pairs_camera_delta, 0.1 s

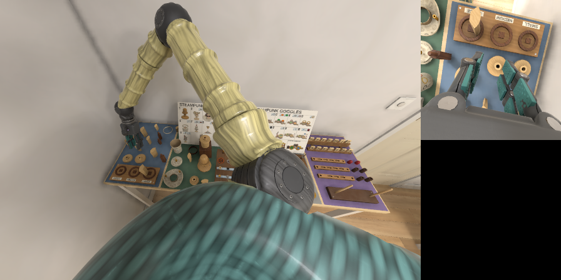R -451 31 851, -1 85 52, -98 -11 16, 38. Base. Camera 848, 0 -61 -79

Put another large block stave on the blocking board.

position x=-18 y=-38 z=+36 rotation rx=+5.9 ry=+2.8 rz=+1.1 | base forward=+0 left=+0 turn_left=+0.0
